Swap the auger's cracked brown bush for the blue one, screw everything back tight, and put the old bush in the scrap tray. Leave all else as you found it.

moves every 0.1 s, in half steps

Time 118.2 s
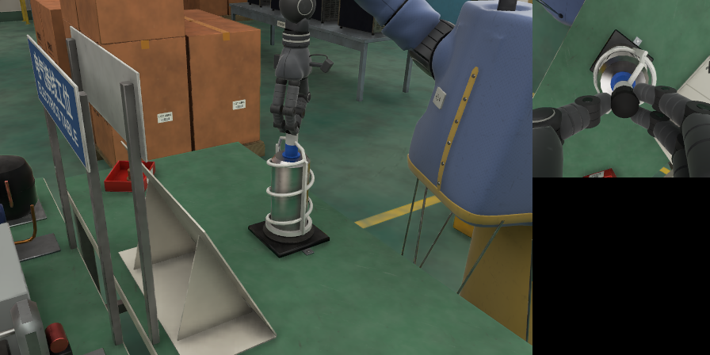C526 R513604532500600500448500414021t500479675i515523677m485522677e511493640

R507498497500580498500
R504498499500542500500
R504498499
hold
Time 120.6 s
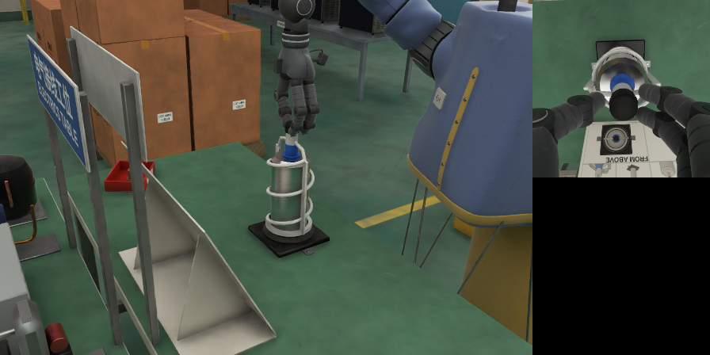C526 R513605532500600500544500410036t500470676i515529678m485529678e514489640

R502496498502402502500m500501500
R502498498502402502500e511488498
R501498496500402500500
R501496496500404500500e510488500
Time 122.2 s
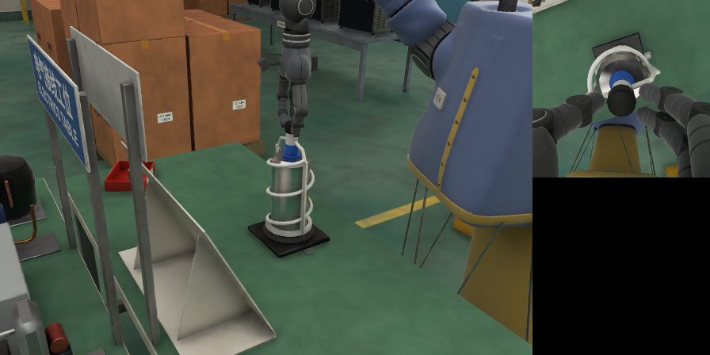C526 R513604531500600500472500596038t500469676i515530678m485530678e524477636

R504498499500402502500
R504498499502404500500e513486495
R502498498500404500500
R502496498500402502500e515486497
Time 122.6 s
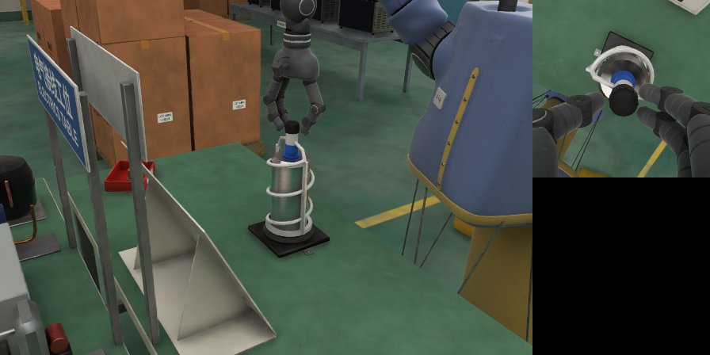C526 R514604531500600500416500554038t500469676i515530678m485530678e527473634

R502498500500402502500
R504498501502406502500e515486495
R502498498500436500500
R502498498500474500500
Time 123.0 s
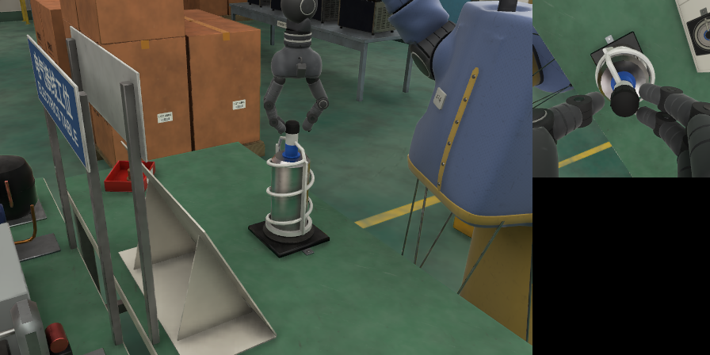C526 R514604532500600500400500494038t500469676i515530678m485530678e531470633

hold
R502498498
Rt500501500i500498500m500498500
R503498497500502500500t500510500i500490500m500489500
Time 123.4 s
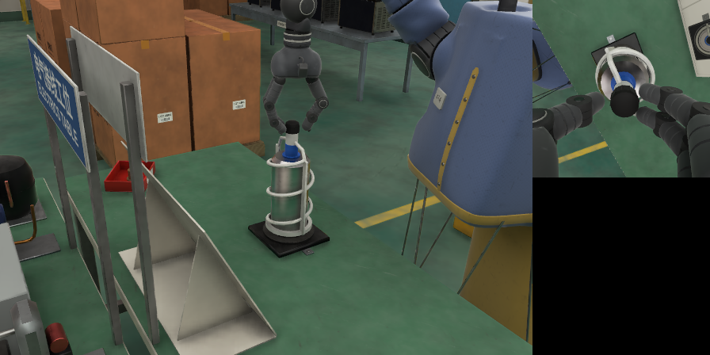C526 R514604532500600500400500492037t500470676i515529678m485529678e531470633

R502498498500506500500i500489500m500489500
R502498498500508500500t500501500i500499500m500499500
R502498498500508500500t500506497i500494497m500495497
R504498499500512500500t500517492i500486494m500486494
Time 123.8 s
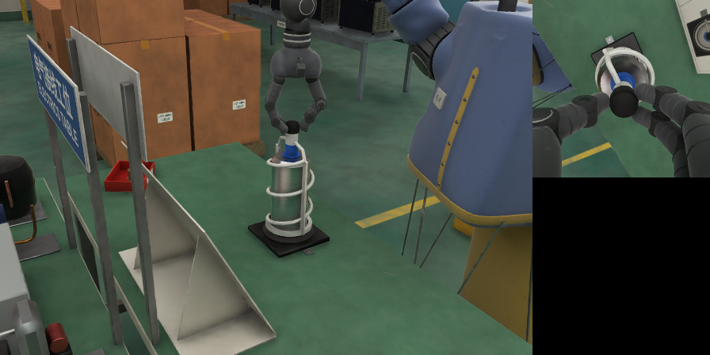C526 R514605532500600500400500498024t500476675i515523677m485523677e530471634

R504498499500518500500t500527487i500478491m500478491
R502496498500542500500t500524489i500479492m500480492e496504501
R502496498500574500500t500525489i500478492m500479492
R502496498500594500500
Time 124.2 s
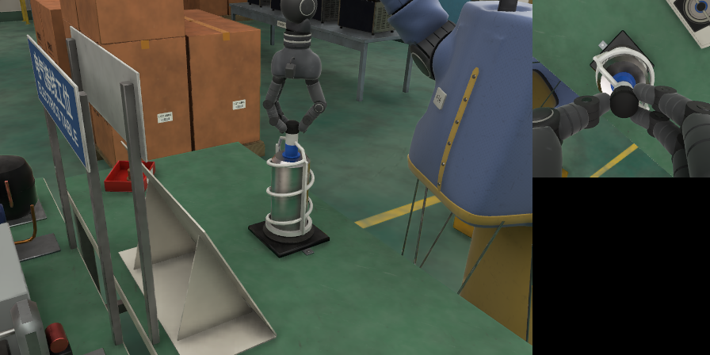C526 R514605531500600500407500536021t500478674i515522677m485521677e529472634

R502496498500598498500e482518506
R502496498500598498500
R502496498500598498500e484516507
R502496500500600500500
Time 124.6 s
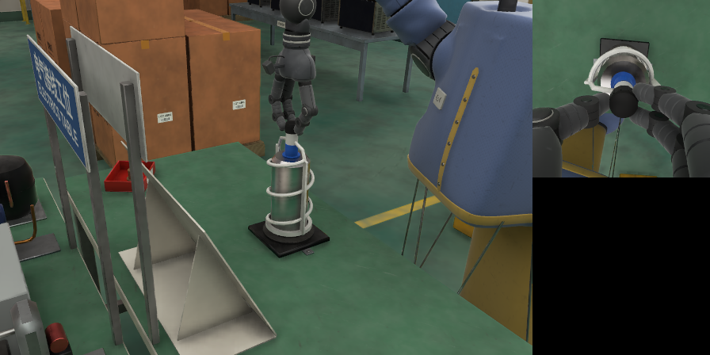C526 R513605531500600500453500588021t500478675i515522677m485520677e525475635

R502496500500598500500e484516507
R502496500500598498500
R502496500500598498500e484518507
R502498502500598498500
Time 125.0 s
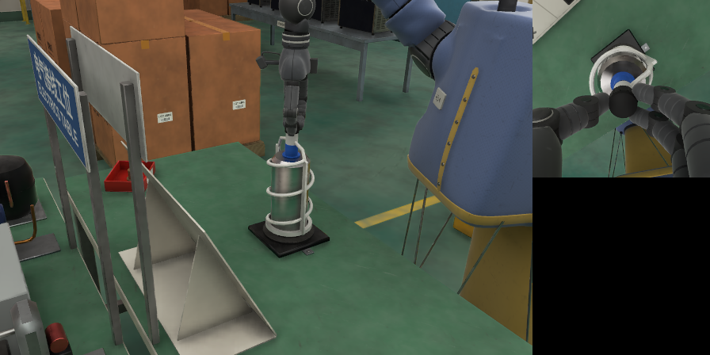C526 R513605531500600500523500597021t500477675i515521677m485520677e522479636

R503498503500598500500e486516507
R503498503500598500500
R503498503500598498500t500527488m500482493e487516505
R503498503500598498500
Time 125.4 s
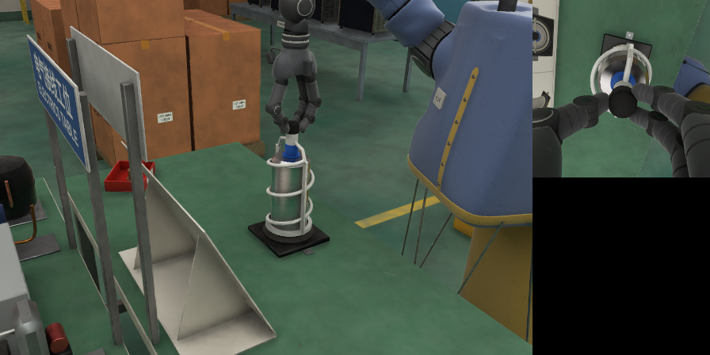C526 R513605531500600499581501559021t500477675i515521677m485520677e519482637

R503498503500598498500
R505498505500600498500e486518507
R505498505500598498500
R505498503500598498500e488516506
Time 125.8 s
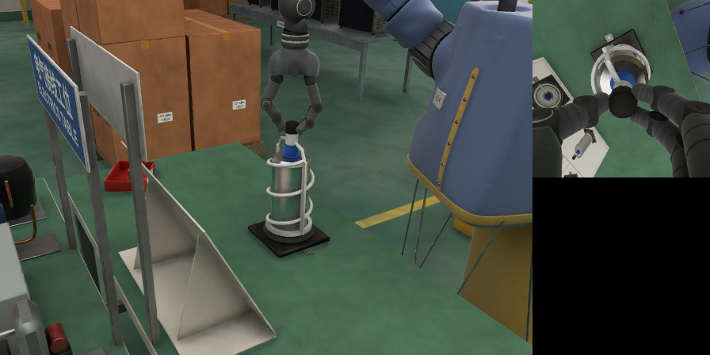C526 R512605531500600499600500491021t500477675i515521677m485520677e517485638

R507498504500598498500
R507498504500598498500e487516505
R507498504500600498500e487516505
R507498504500600498500e487518505
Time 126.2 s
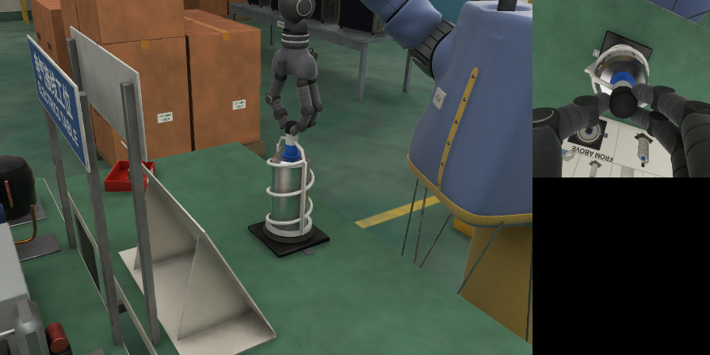C526 R512605532499600500569500428021t500477675i515521677m485521677e515487639

R508498502500598498500e486520507
R508498502500598498500e487518505
R508498502500600498500m500479492e487518505
R508498500500590498500e489516504
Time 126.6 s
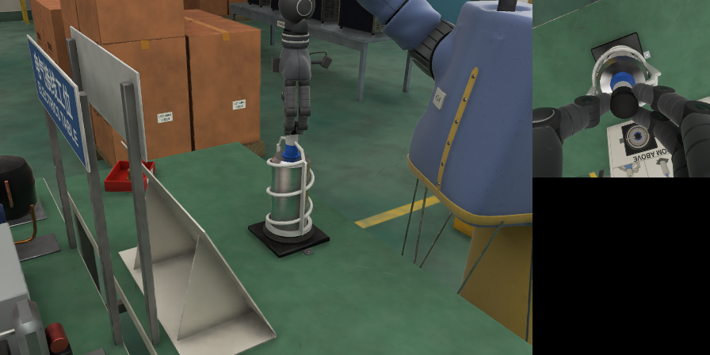C526 R513605532500600500515500401021t500479675i515521677m485522677e512490640

R502498498500464500500e502498500
hold
hold
R503498497
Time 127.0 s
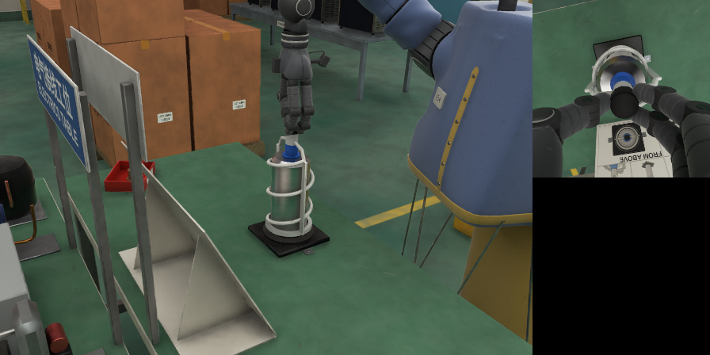C526 R513605532500600500530500405021t500478675i515522677m485521677e513490640

hold
Rt500513495i500489496m500489496
R503496497t500501500i500499500m500499500
Rt500499500i500501500m500501500
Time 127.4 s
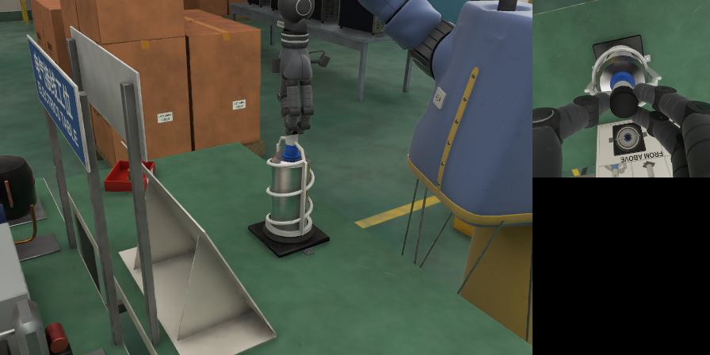C526 R513605532500600500529500404023t500477675i515523677m485521678e513490640

R504496499t500498500i500503500m500503500
R504496499t500497500i500503500m500504500
Rt500492500i500508500m500510500
Rt500486500i500512500m500516500
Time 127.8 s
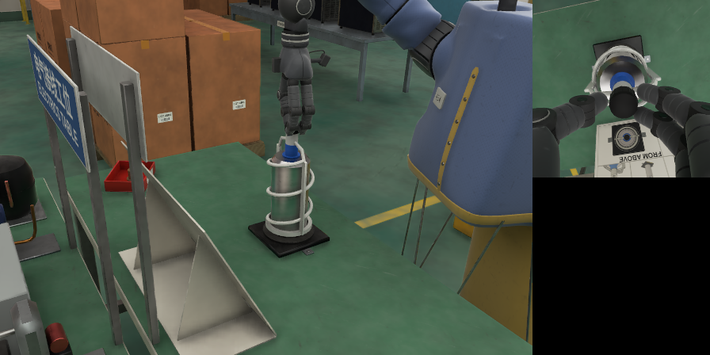C526 R513604532500600500530500405036t500471676i515529678m485528678e513490640

Rt500489500m500512500
R502492498t500495501i500504500m500505500
R502478498t500491501i500509500m500508500
R502460498t500488500i500512500m500511500
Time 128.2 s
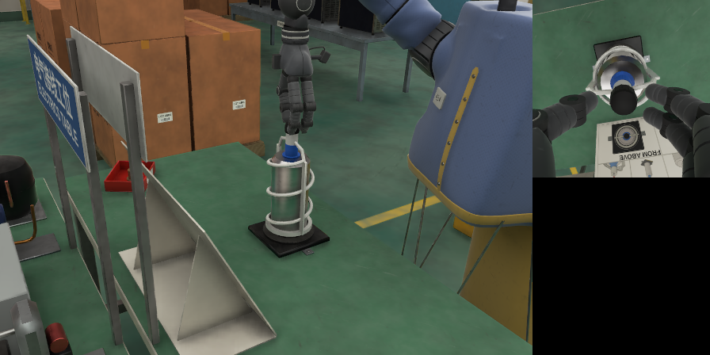C526 R513601532500600500531500405058t500459677i515539678m485540678e514489640

R502442498t500489500
R502430498t500494500
R502426498e537464508
R503434497e552448504
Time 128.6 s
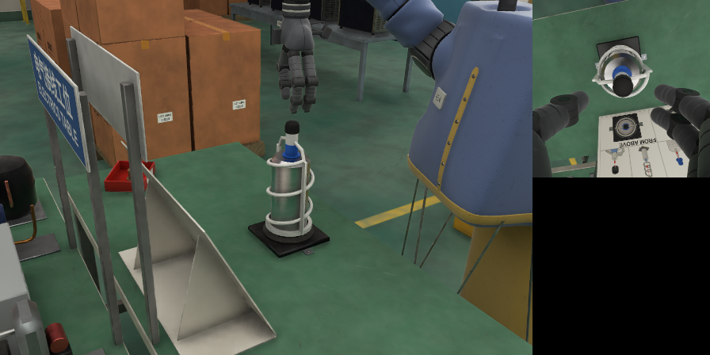C526 R513587532500600500531500405075t500451676i515548678m485548678e520483642

R505450497e551450501
R503466497e533470501
R500484498
R500496500
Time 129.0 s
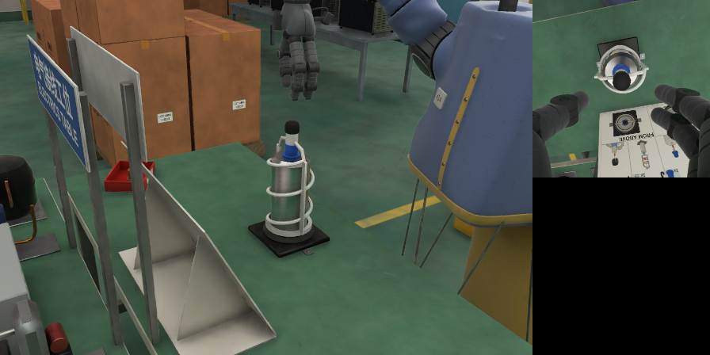C526 R513582532500600500530500405075t500451676i515548678m485548678e527475642

hold
hold
hold
hold
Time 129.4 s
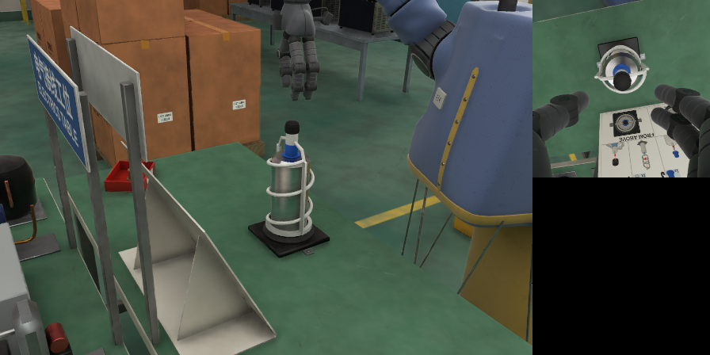C526 R513582532500600500530500405075t500451676i515548678m485548678e527475642

hold
hold
hold
hold
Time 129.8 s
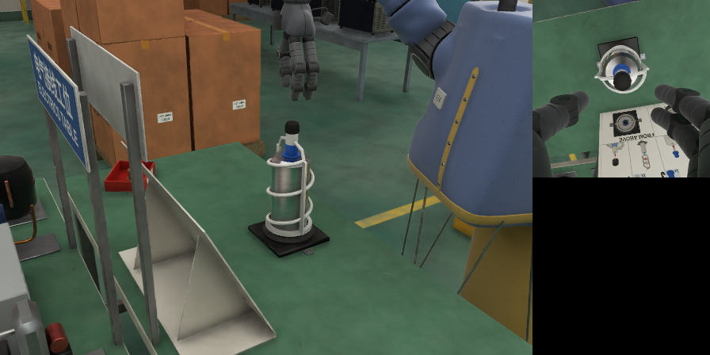C526 R513582532500600500530500405075t500451676i515548678m485548678e527475642

hold
hold
hold
hold
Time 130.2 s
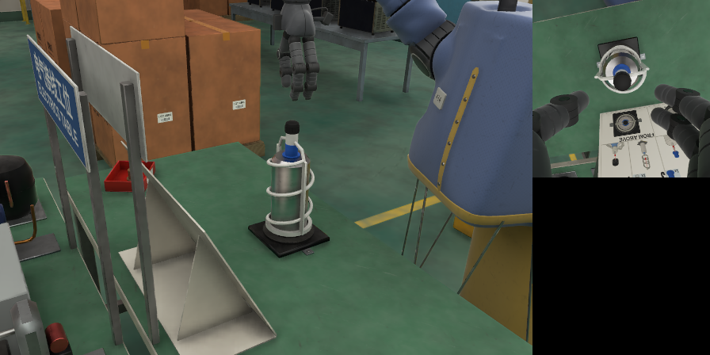C526 R513582532500600500530500405075t500451676i515548678m485548678e527475642

done
